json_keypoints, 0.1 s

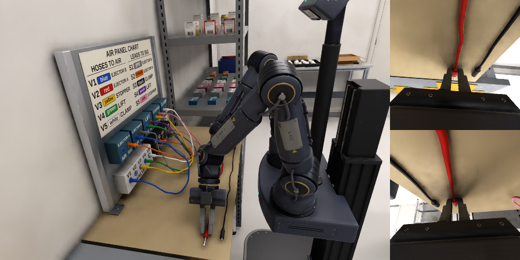R 343 -158 867, 0 -71 -71, 100 0 -1, 13. L 338 368 867, -1 58 -82, -100 -2 0, 13. Base. Camera 212 873 1441, 24 -88 -42, -97 -23 -7
{"right": {"points": [342.9, -73.2, 951.6, 326.2, -157.9, 866.6, 358.8, -157.8, 866.5]}, "left": {"points": [339.9, 298.7, 965.3, 322.1, 367.6, 867.3, 354.7, 368.2, 867.2]}, "base": [0.0, 0.0, 0.000]}

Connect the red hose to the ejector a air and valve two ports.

{"right": {"points": [342.4, -72.9, 957.6, 332.6, -157.9, 872.8, 352.6, -157.8, 872.8]}, "left": {"points": [339.2, 298.8, 971.4, 328.4, 367.8, 873.3, 348.7, 368.0, 873.3]}, "base": [0.1, 0.0, 0.000]}
